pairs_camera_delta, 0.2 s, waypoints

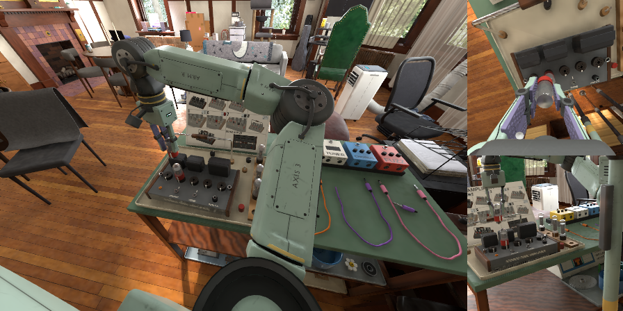R -206 -34 505, 1 73 69, 88 33 -35, 27. Base. Camera 535, 0 -72 -69

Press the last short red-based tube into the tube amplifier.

position x=-39 y=+18 z=+10 rotation rx=-0.1 ry=+3.9 rz=+4.4 grip=-13 | base forward=+0 left=+0 turn_left=+0.0
